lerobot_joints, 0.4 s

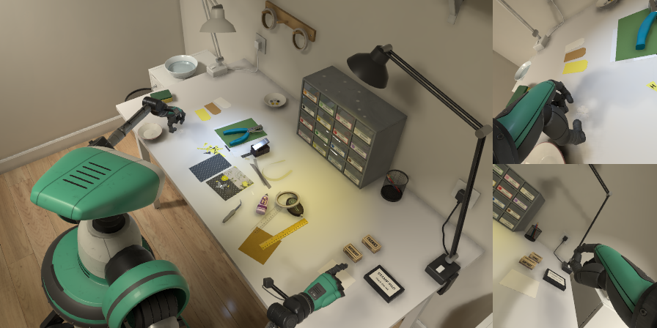R joints -8 43 16 127 20 -32 26, 546 -350 151, 67 -1 -75, 75 1 67, 0, tips 32 78 94, 29 110 122, 5 40 64, -10 37 59, -22 37 54. L joints 43 57 -10 50 56 -54 3, 561 660 21, 4 -9 -100, -87 -50 1, 22, tips 16 -21 106, 17 -72 108, 6 -44 74, -10 -40 66, -21 -39 59. Torso joints 190. Camera -10 -714 1280, 39 58 -72, 83 -56 0
{"right_j1.pos": -7.7, "right_j2.pos": 43.1, "right_j3.pos": 15.8, "right_j4.pos": 126.5, "right_j5.pos": 20.1, "right_j6.pos": -32.5, "right_j7.pos": 26.4, "right_grip.pos": 0, "right_thumb_x.pos": 32.4, "right_thumb_y.pos": 77.8, "right_thumb_z.pos": 93.9, "right_index_x.pos": 28.9, "right_index_y.pos": 109.9, "right_index_z.pos": 121.5, "right_middle_x.pos": 5.2, "right_middle_y.pos": 40.0, "right_middle_z.pos": 63.9, "right_ring_x.pos": -9.9, "right_ring_y.pos": 37.4, "right_ring_z.pos": 58.9, "right_little_x.pos": -22.1, "right_little_y.pos": 37.5, "right_little_z.pos": 54.4, "left_j1.pos": 43.4, "left_j2.pos": 57.0, "left_j3.pos": -10.1, "left_j4.pos": 49.7, "left_j5.pos": 56.3, "left_j6.pos": -54.1, "left_j7.pos": 2.5, "left_grip.pos": 23, "left_thumb_x.pos": 15.8, "left_thumb_y.pos": -21.2, "left_thumb_z.pos": 106.1, "left_index_x.pos": 16.6, "left_index_y.pos": -72.4, "left_index_z.pos": 107.5, "left_middle_x.pos": 6.2, "left_middle_y.pos": -43.6, "left_middle_z.pos": 73.6, "left_ring_x.pos": -9.5, "left_ring_y.pos": -40.1, "left_ring_z.pos": 65.9, "left_little_x.pos": -21.0, "left_little_y.pos": -39.3, "left_little_z.pos": 59.3, "t1.pos": 189.6}

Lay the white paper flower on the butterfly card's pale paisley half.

{"right_j1.pos": -7.7, "right_j2.pos": 43.1, "right_j3.pos": 15.8, "right_j4.pos": 126.5, "right_j5.pos": 20.1, "right_j6.pos": -32.5, "right_j7.pos": 26.4, "right_grip.pos": 0, "right_thumb_x.pos": 32.5, "right_thumb_y.pos": 77.8, "right_thumb_z.pos": 93.9, "right_index_x.pos": 28.8, "right_index_y.pos": 109.9, "right_index_z.pos": 121.6, "right_middle_x.pos": 5.2, "right_middle_y.pos": 40.1, "right_middle_z.pos": 63.8, "right_ring_x.pos": -9.9, "right_ring_y.pos": 36.9, "right_ring_z.pos": 59.5, "right_little_x.pos": -21.8, "right_little_y.pos": 37.2, "right_little_z.pos": 54.3, "left_j1.pos": 44.4, "left_j2.pos": 54.9, "left_j3.pos": -10.7, "left_j4.pos": 46.4, "left_j5.pos": 55.7, "left_j6.pos": -51.7, "left_j7.pos": 0.9, "left_grip.pos": 23, "left_thumb_x.pos": 17.0, "left_thumb_y.pos": -20.8, "left_thumb_z.pos": 105.9, "left_index_x.pos": 16.6, "left_index_y.pos": -71.4, "left_index_z.pos": 107.5, "left_middle_x.pos": 6.2, "left_middle_y.pos": -43.6, "left_middle_z.pos": 74.6, "left_ring_x.pos": -10.5, "left_ring_y.pos": -40.1, "left_ring_z.pos": 65.9, "left_little_x.pos": -21.0, "left_little_y.pos": -39.3, "left_little_z.pos": 60.1, "t1.pos": 189.6}
